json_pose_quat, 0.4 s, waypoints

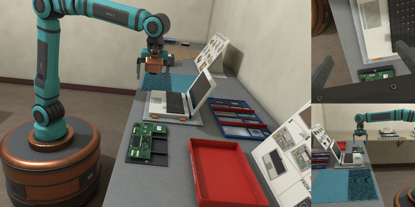R 471 477 155, -11 3 -99, 33 94 -1, 110. Camera 1367 155 478, -84 33 -43, 32 94 9
{"arm": {"position": [0.471, 0.477, 0.155], "rotation": [0.060, -0.167, -0.984, -0.007], "gripper": 0.110}}

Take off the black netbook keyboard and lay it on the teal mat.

{"arm": {"position": [0.462, 0.534, 0.151], "rotation": [0.067, -0.182, -0.981, -0.015]}}
